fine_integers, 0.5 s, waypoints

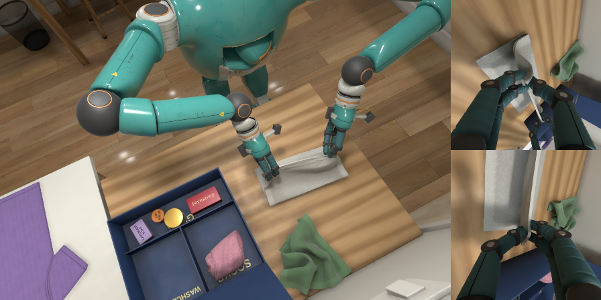R 510 -84 86, 54 16 -83, 80 19 56, 0, tips 0 -7 147, 12 7 147, -12 6 148. L 514 108 85, 48 -33 -81, 75 -33 58, 0, tips 0 9 146, 12 -7 148, -12 -1 145. Base. Camera 719 -216 852, -39 5 -92, 34 94 -9
51002,-8405,8553,16744,21323,6800,0,0,-666,14657,1152,712,14714,-1152,585,14820,51449,10809,8482,21632,13506,3265,0,0,890,14594,1151,-746,14781,-1151,-150,14497,0,0,0

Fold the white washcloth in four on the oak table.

47757,-8536,4633,15806,20785,7759,0,0,802,13938,1151,-364,14224,-1151,-694,14243,48205,10806,4542,21209,12447,4423,0,0,-410,13988,1152,523,14212,-1152,320,14283,1,0,0
